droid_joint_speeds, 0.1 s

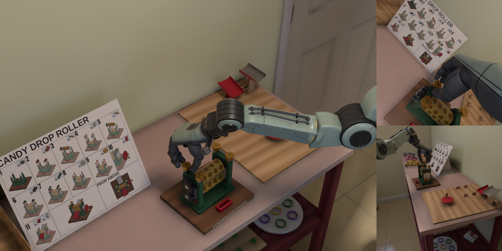R joints -45 30 76 -22 -76 37, 605 440 175, 0 -1 -100, 99 14 0, 27, tips 19 33 149, 31 79 151, 8 79 150, -13 48 76. Torso joints 829. Base. Camera -197 1321 1358, 51 -56 -66, -74 -67 0

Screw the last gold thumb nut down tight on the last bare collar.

[0.26, -0.09, 0.14, 0.87, 0.30, -1.50, 0.77, 0.000, 0.000, 0.000, 0.000, 0.000, 0.000, 0.000, 0.000, 0.000, 0.000, -0.005, 0.011, 0.000, 0.000, 0.000, 0.00]
